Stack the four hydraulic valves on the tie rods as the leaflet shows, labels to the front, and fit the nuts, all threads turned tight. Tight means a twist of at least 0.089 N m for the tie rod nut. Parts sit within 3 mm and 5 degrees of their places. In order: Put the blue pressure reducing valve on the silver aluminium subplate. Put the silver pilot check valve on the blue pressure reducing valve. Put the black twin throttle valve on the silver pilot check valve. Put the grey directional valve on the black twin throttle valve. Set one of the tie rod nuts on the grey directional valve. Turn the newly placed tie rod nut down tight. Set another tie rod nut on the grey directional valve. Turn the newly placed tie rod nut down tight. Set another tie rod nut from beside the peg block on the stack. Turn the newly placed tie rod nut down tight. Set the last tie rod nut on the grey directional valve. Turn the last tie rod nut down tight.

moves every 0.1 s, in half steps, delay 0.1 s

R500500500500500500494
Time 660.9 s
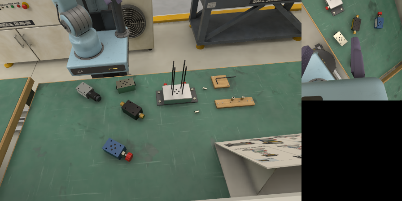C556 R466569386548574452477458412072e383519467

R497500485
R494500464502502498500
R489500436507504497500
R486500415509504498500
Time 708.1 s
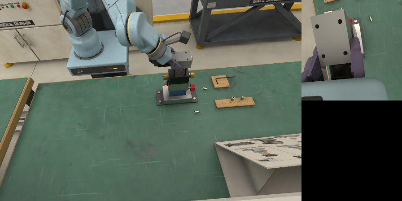C556 R519609357566575505506501400046e446529413

R502504500
R502504502
R501504504
hold
R497504505
hold
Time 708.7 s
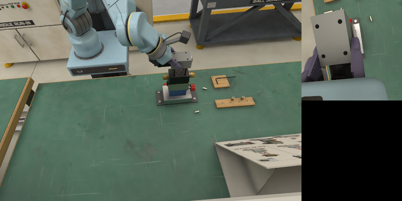C556 R519609357566575504506500400046e446529413

R496502501
R495492497
hold
R497492497
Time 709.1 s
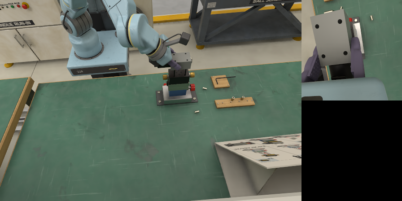C556 R519611357566575505507500400046e446529413

R498492500
hold
hold
R498514500
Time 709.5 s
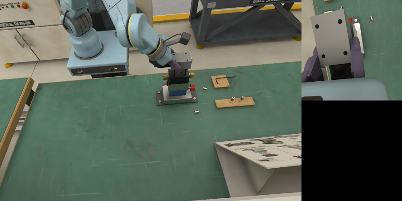C556 R519610357565575505507500400046e446529413

R498532502
R498526502
hold
hold
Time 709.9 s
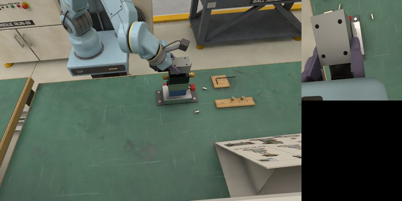C556 R519616357566575504506500400046e448531411

hold
R498504502
R498514502
R498516500
R498510500
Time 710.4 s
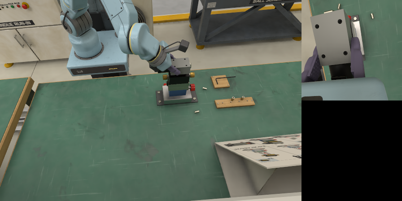C556 R519618357566575504506500400046e448532410

R498506502
R498504502
hold
hold
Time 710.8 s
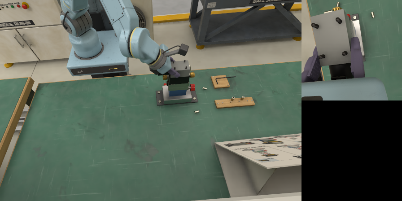C556 R519620357565575504506500400046e449532409

R498494500
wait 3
R500500500500500500514
hold
hold
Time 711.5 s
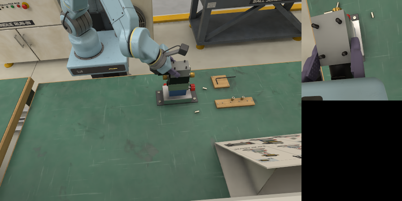C556 R519620357566575504506500400060e449532409

hold
R498496500
R495480497
R491464496
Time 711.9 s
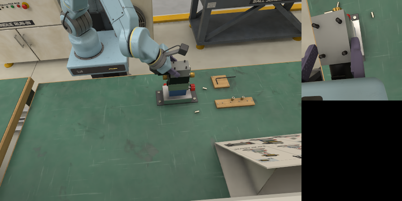C556 R519618357566575504506500400060e448532410

R486452497
R486450499
R488454499
R492470500
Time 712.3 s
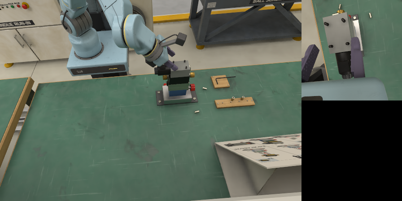C556 R516608357566575504506500400060e444528413

hold
R500498500
hold
hold
B500503500
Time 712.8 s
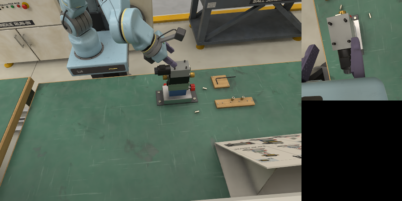C556 R516606357565575504506500400060e443528414

B500513500
B500525500
B500530500
B500522500
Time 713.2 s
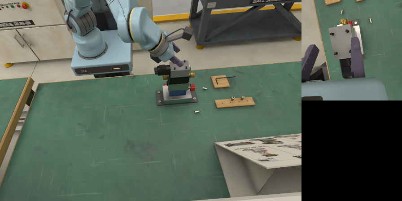C556 R525607357565575505506500400060e452528415

hold
hold
hold
hold
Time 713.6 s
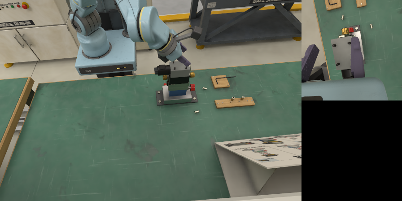C556 R526606357565575504506500400060e454528415

hold
R507500506474468509462
R514500511449438518500
R518498512442424522500
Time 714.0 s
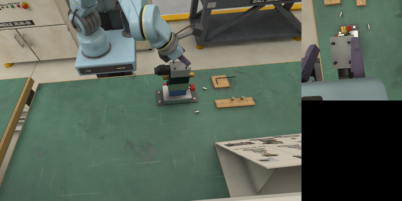C556 R528607358560580504529483406050e455528415

R518498512446422523500
R516500512450420522500
R516502512454416523500
R514502509458414524500
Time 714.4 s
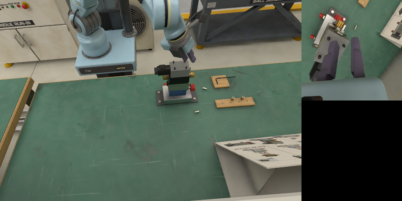C556 R532606361540591503585464461022e458529415

R514504511462414522500
R514504511467412521500
R512504509471412522500
R512506509474410523500
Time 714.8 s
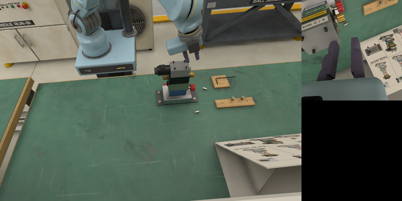C556 R534607363525597502594476523022e463532413

R510506510478408524500
R510508508485408523500
R512508509489410524500
R516514510494430519500
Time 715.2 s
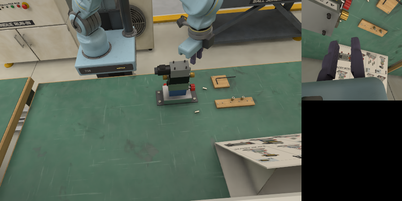C556 R537609365506600500559496581022e468537410

R521522515497454512500
R532542521499478506500e536524504
R540564525500494502500
R540584523
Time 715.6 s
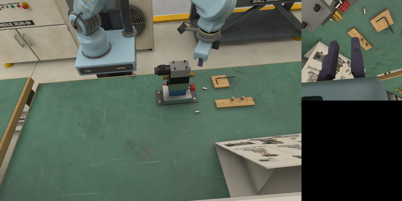C556 R544620370500600500540500592022e476543409

R535594518
R535596520
R533598519
R527598516
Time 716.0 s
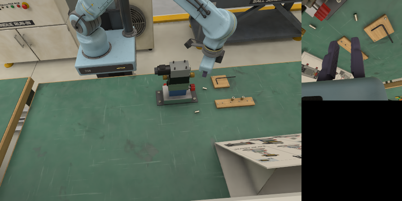C556 R551639374500600500540500592022e485553408

R520592513
R511576506
R503558503
R500532500
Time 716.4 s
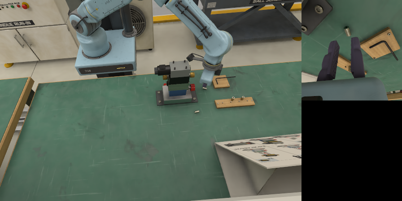C556 R554656375500600500540500592022e491561406

R500510500
hold
hold
R503514497500500500497
R504528493
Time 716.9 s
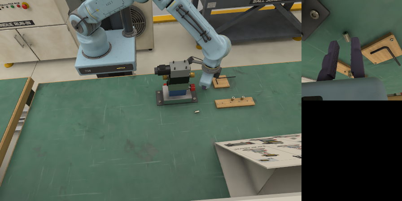C556 R554658375500600500540500592021e492563405

R504530493
R499522494
R499512496
hold
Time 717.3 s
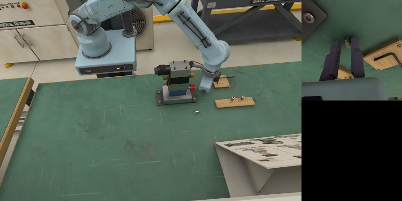C556 R554663374500600500540500592019e493566404

hold
R500500500500500500481
hold
hold
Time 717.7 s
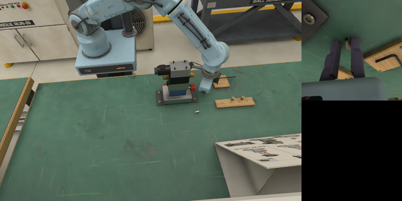C556 R554663374500600500540500592010e493566404

hold
hold
hold
hold
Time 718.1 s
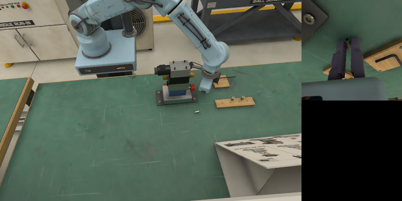C556 R554663374500600500540500592009e493566404

hold
R500478500
R500454500500498502500
R496428499490488516500
R493414496481476533500
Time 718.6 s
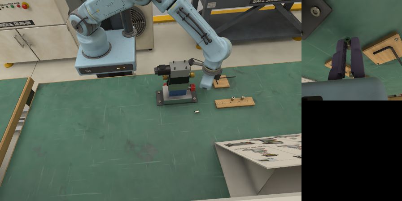C556 R554654373495600497537505593009e492562407

R493408496476468546500e534506567
R491412494476466552500e547524574
R491414496479466557500e549538566
R487412493481466559500e546548551
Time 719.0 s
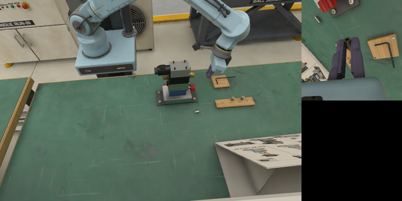C556 R552634372463590476507529596009e501566421

R483418492484468562500
R474426490487470567500
R461432483489472571500
R446444476492476576500
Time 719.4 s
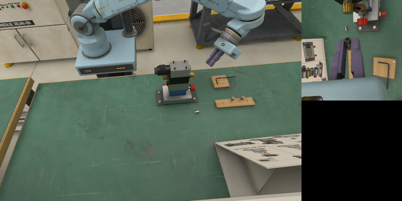C556 R546617369434561456470532590009e507575428

R435456471493480578500
R425468467495484577500
R425478469499488571500
R435486471499494561500
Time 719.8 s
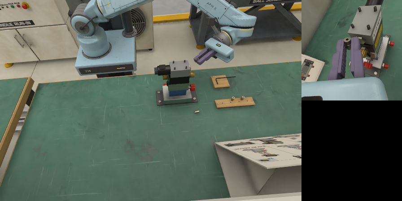C556 R531610363418518446447511584009e509575435

R453490480498496545500
R477496491499498522500
hold
hold
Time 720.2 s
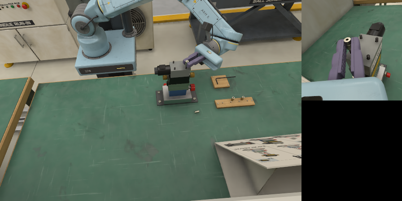C556 R524608360417500445445500583009e509576437

hold
hold
R500506498
R500512498
R500512498
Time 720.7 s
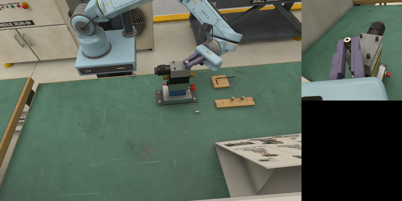C556 R525610360417500445445500583009e510577436

R500510500
hold
hold
hold
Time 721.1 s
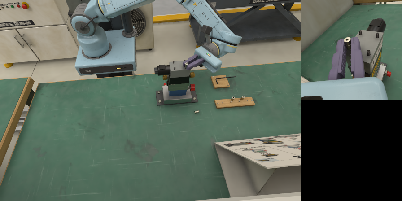C556 R524611360417500445445500583009e510578436

R500502502500500500510
R497502503503498497506
R498500502520488476500e473440500
R498498500535480452500
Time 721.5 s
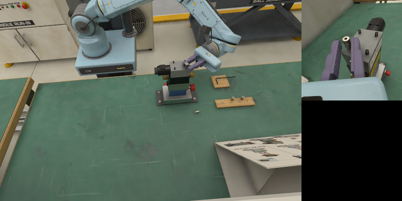C556 R524611360421516441440499580015e507572437

R500498502546474440500
R502500500554472440500
R502498500560470439500
R500498500564472442500
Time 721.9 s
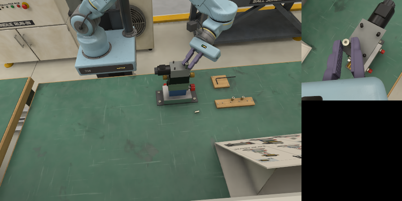C556 R524611360448564443426499567015e487546428

R500498500565472447500
R500498498568470451500
R500498498569472456500
R498500498570472460485
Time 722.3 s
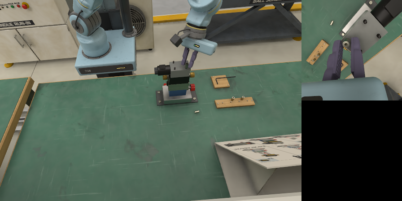C556 R524611361486597478413499549015e467534414

R501500496549480472500
R503498495521492486500
R500500498507498497500
hold
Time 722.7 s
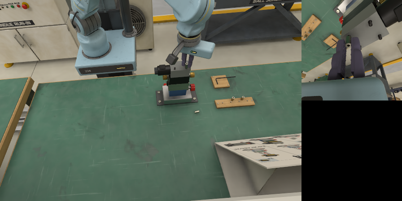C556 R525611360500600500409500541009e462535406

hold
hold
R502500502500546500500
R503500503502590500500
R503500505502606500500
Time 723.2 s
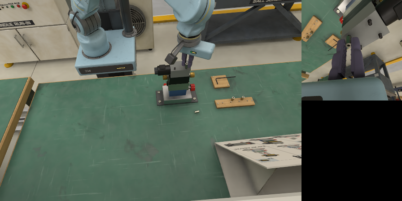C556 R525611360500600500427500569009e463535408

R503500503500606500500e523500526
R503500503500606500500
R504502501502606500500
R504502501502608500500
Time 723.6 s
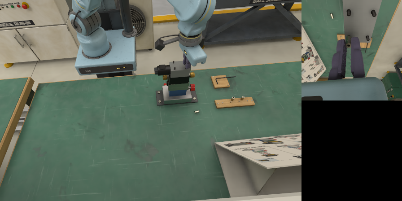C556 R526611361501600500489500599009e467535413

R504502501502610500500
R504502499502612500500
R504502499502612500500e528512522
R502502498502610500500
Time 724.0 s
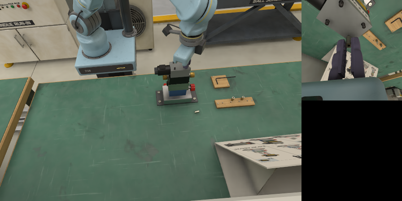C556 R527611360500600499567500574009e472537417

R503502497502612500500
R503502497502614500500
R501502496502616498500e530516521
R501502496502616498500
